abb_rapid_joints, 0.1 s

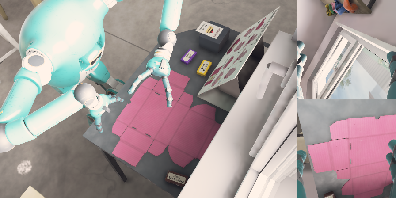R joints 106 93 -58 129 112 -82 -27, 402 -213 165, 1 22 -98, -1 98 22, 126, tips 0 -75 146, 12 74 147, -12 74 147. L joints 136 58 -99 104 56 6 -10, 559 -125 299, 25 -95 -20, 82 32 -48, 126, tips 0 75 145, 12 -74 147, -12 -74 147. Torso joints 343. Base. Camera 916 -529 1185, -35 38 -86, 84 53 -11
T_ROB_R: MoveAbsJ [105.9,93.2,-57.8,129.0,112.3,-82.4,-27.2], vmax, fine, tool0;
T_ROB_R: g_MoveTo 126.1;
T_ROB_R: Set_thumb [0.0,-74.9,145.6];
T_ROB_R: Set_index [11.5,73.7,146.7];
T_ROB_R: Set_middle [-11.5,73.7,146.7];
T_ROB_L: MoveAbsJ [135.7,58.1,-99.4,104.2,55.7,6.5,-10.1], vmax, fine, tool0;
T_ROB_L: g_MoveTo 126.1;
T_ROB_L: Set_thumb [0.0,75.1,145.4];
T_ROB_L: Set_index [11.5,-74.0,146.6];
T_ROB_L: Set_middle [-11.5,-74.0,146.6];
Set_torso [342.7];
Set_base [0.0,0.0,0.0];

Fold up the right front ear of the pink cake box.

T_ROB_R: MoveAbsJ [105.9,93.2,-57.8,129.0,112.4,-82.5,-27.3], vmax, fine, tool0;
T_ROB_R: Set_index [11.5,73.6,146.8];
T_ROB_R: Set_middle [-11.5,73.6,146.8];
T_ROB_L: MoveAbsJ [137.1,56.0,-101.7,103.9,65.6,-1.0,-4.7], vmax, fine, tool0;
Set_base [0.0,0.3,0.0];
